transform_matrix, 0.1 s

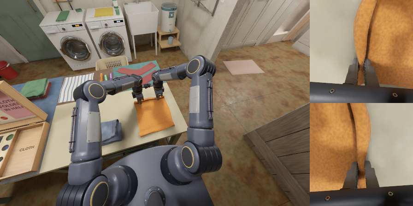R 555 -193 835, -4 1 -100, 100 -7 -4, 13. L 558 -49 835, -5 -1 -100, -100 -7 5, 10. Base. Head -16 56. Camera 42 -21 1556, 54 -16 -83, -28 -96 0
right matrix: 0.068 0.997 -0.042 0.555 0.998 -0.067 0.007 -0.193 0.004 -0.042 -0.999 0.835; gripper: 0.013
left matrix: 0.073 -0.996 -0.046 0.558 -0.997 -0.073 -0.007 -0.049 0.004 0.047 -0.999 0.835; gripper: 0.010
base: 0.000 0.000 0.000
head: -0.282 0.971

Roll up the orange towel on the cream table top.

right matrix: 0.068 0.997 -0.044 0.553 0.998 -0.068 0.006 -0.194 0.003 -0.044 -0.999 0.832; gripper: 0.011
left matrix: 0.073 -0.996 -0.049 0.556 -0.997 -0.072 -0.005 -0.049 0.001 0.049 -0.999 0.831; gripper: 0.009
